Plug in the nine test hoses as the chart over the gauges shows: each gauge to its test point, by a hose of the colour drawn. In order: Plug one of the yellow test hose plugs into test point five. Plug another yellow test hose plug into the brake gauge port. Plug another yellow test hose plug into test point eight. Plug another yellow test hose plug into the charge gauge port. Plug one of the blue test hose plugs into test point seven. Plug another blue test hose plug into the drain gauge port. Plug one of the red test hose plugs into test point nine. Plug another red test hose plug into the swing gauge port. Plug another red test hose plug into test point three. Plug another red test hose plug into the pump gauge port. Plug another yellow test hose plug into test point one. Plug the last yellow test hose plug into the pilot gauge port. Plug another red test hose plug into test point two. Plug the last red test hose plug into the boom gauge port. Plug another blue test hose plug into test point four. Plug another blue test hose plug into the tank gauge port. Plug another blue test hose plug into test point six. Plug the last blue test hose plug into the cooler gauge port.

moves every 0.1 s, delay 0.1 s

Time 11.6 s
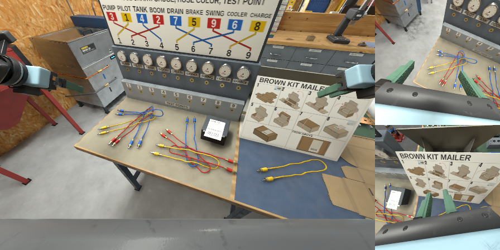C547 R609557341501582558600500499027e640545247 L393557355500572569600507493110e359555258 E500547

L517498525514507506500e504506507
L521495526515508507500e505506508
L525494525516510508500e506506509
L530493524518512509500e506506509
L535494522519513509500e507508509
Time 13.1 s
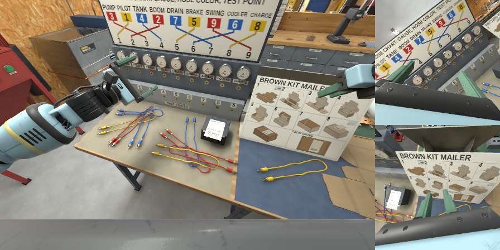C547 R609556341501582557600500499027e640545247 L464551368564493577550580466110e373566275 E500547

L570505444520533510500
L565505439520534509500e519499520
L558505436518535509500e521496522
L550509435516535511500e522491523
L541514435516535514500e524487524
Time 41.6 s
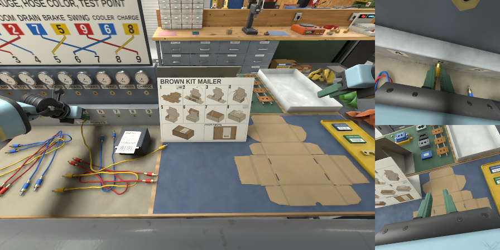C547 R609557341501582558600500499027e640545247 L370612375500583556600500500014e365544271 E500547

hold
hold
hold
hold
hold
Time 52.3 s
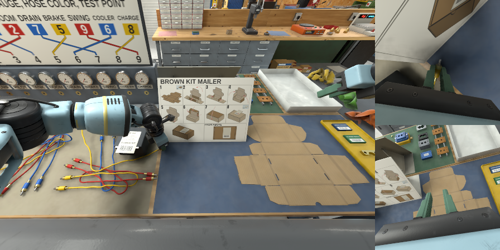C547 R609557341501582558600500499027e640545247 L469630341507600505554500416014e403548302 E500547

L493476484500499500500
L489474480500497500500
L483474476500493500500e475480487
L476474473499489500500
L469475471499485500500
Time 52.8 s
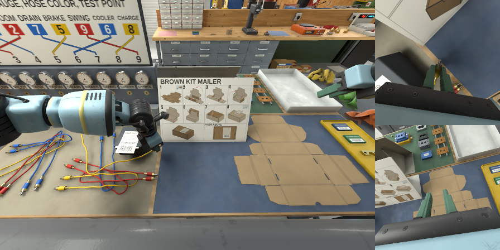C547 R609557341501582558600500499027e640545247 L463618332507600506559501419014e393540298 E500547

L465477470499483500500
L462478471500482500500
L460481475500481500500
L457488486499481500500
L454494497499481500500
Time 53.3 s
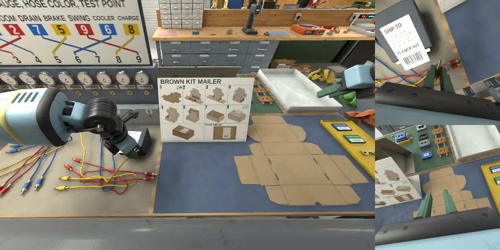C547 R609557341501582558600500499027e640545247 L444606317505600508581500441014e373533282 E500547

L451499505500481501500e477501468
L450502509500481501500e481502470
L450503510500482500500e484504472
L450503511500482500500e487504475
L450505513500481501500e490504480
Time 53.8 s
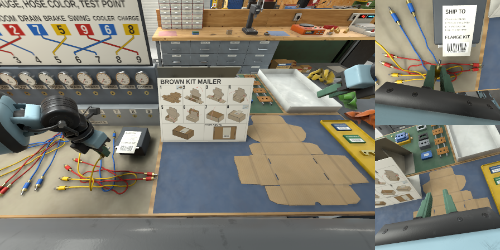C547 R609557341501582558600500499027e640545247 L418605319503600509596500473014e360535264 E500547

L452506516500482501500
L458513521500485501500
L464519526501487500500
L469522531501490501500
L473524533500491501500
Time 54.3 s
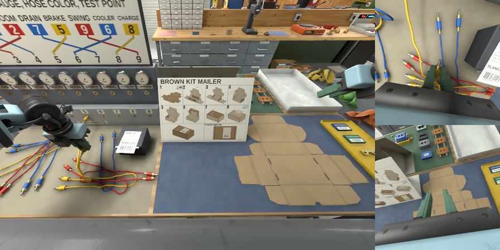C547 R609557341501582558600500499027e640545247 L394611329500600508600499504014e358537259 E500547

L479526529500493500500
L483527524501494500500
L490524514
L497519506
L500511502
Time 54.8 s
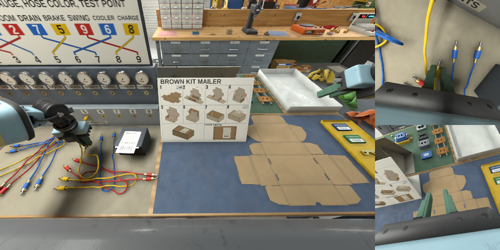C547 R609557341501582557600500499027e640545247 L383624343499600508598500517014e363542269 E500547

L501504500
hold
hold
hold
hold
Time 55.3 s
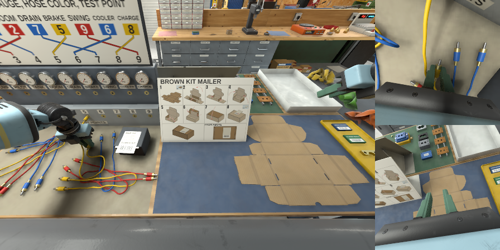C547 R609557341501582558600500499027e640545247 L383627343499600509599500517014e364543270 E500547

L500501500
L500503500e501497502
L500504500
L500504500
L500505500
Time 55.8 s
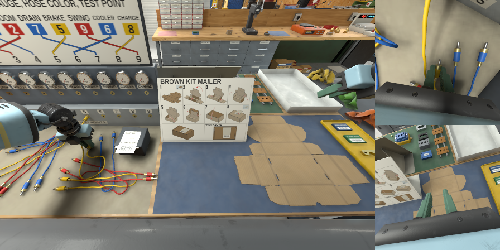C547 R609557341501582557600500499027e640545247 L383628343499600509599500517014e364542270 E500547

L500505500
L500505500
L500505500
L500504500
L500500500
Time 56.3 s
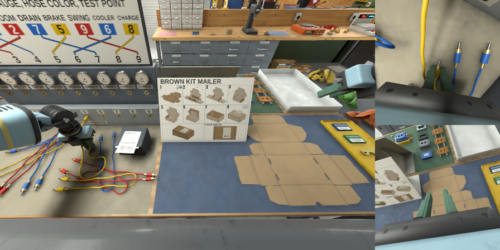C547 R609557341501582558600500499027e640545247 L382630343499600509599500517014e365543271 E500547

hold
hold
hold
hold
hold
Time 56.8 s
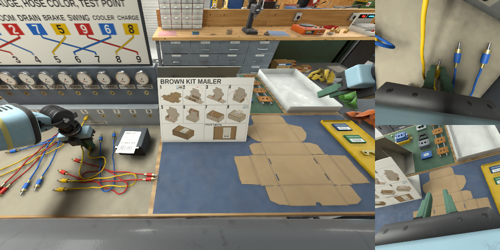C547 R609557341501582558600500499027e640545247 L382630343499600509599500517014e365543271 E500547

hold
L500500500507500502509
L499500500514500503500
L499501500516500503500
L499501500516500502500
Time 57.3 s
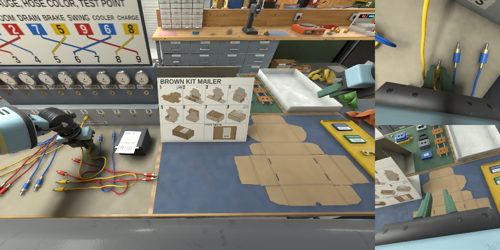C547 R609557341501582558600500499027e640545247 L382630343496598519599501517014e362543267 E500547

L500502500516500502500
L500502500516500503509
L500501499516500503500
L500501499516500502500
L501501500516500502500
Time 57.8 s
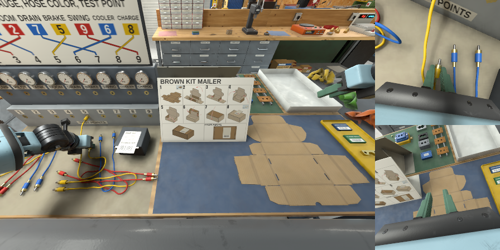C547 R609557341501582558600500499027e640545247 L382630344491587548598501518015e357545257 E500547

L501501500515501503500
L501501500509501502500
hold
hold
hold
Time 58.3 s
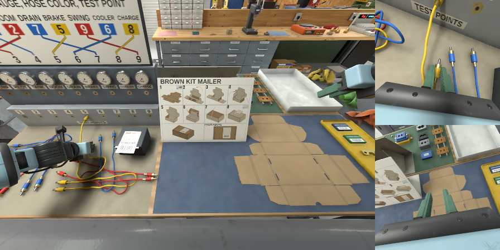C547 R609557341501582558600500499027e640545247 L382629344488575565599500517015e355547252 E500547

L500502500500500500490
hold
hold
hold
hold
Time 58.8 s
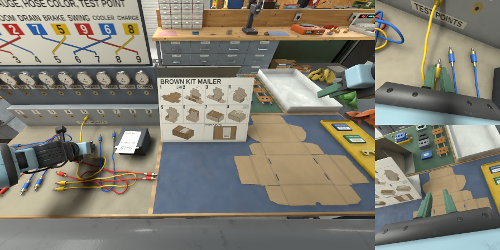C547 R609557341501582558600500499027e640545247 L382629344489575565599500517014e355548252 E500547

hold
hold
hold
hold
hold
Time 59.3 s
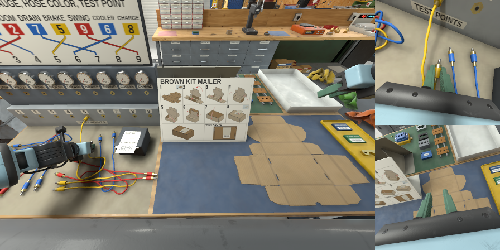C547 R609557341501582558600500499027e640545247 L382629344489575565599500517014e355548252 E500547

hold
hold
hold
hold
hold
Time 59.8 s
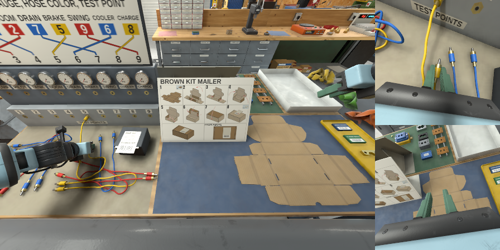C547 R609557341501582558600500499027e640545247 L382629344489575565599500517014e355548252 E500547

hold
hold
hold
hold
hold
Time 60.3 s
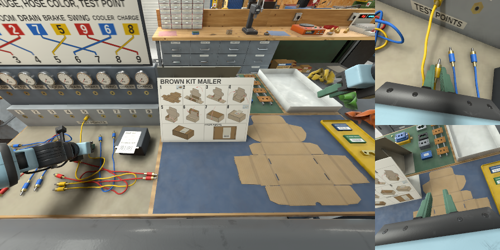C547 R609557341501582558600500499027e640545247 L382629344489575565599500517014e355548252 E500547

hold
hold
hold
hold
hold
